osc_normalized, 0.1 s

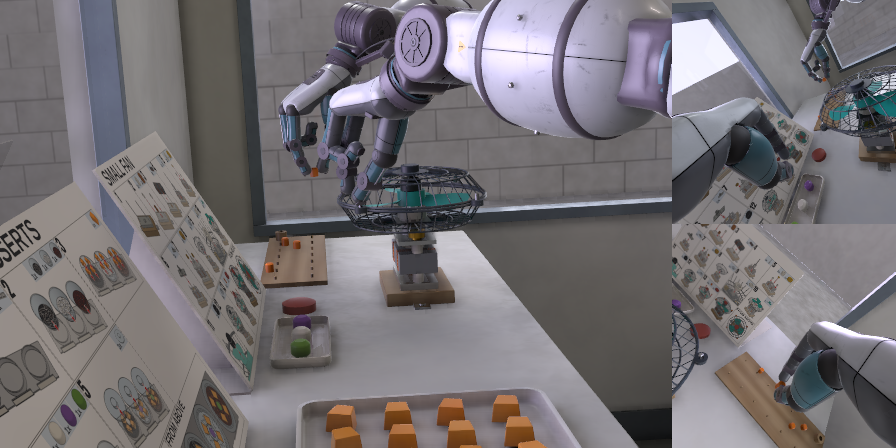R 824 -268 182, 0 0 -100, 92 39 0, 0, tips 21 44 154, 24 74 155, 9 54 85. L 743 143 207, 24 -26 -94, -62 70 -35, 0, tips 21 -44 153, 24 -72 155, 8 -54 93. Base. Camera 707 1263 386, 5 -98 -20, -100 -4 -5

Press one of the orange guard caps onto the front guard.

[-0.036, 0.132, 0.033, 0.008, -0.001, -0.092, 1.00, 0.000, 0.000, 0.000, 0.000, 0.000, 0.000, 0.000, 0.000, 0.000, 0.000, 0.000, 0.000, 0.000, 0.000, 0.000, 1.00, 0.000, 0.000, 0.000, 0.000, 0.000, 0.000, 0.000, 0.000, 0.000, 0.000, 0.000, 0.000]
